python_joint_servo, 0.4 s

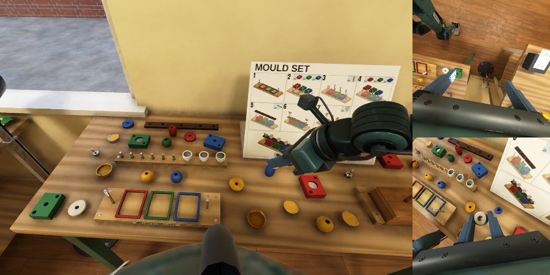R joints 94 65 -100 132 -109 53 29, 413 -150 144, 39 39 -83, 71 -70 0, 28. L joints 116 10 72 106 62 95 59, 180 565 309, 0 0 -100, 0 100 0, 110. Torso joints 421. Base. Camera 111 4 502, 71 4 -70, 5 -100 0
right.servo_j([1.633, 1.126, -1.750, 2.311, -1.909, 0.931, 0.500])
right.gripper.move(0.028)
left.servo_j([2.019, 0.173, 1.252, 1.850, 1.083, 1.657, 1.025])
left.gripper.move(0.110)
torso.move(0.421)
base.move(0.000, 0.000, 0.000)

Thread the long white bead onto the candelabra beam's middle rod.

right.servo_j([1.667, 1.502, -1.687, 2.386, -1.760, 0.997, 0.321])
right.gripper.move(0.024)
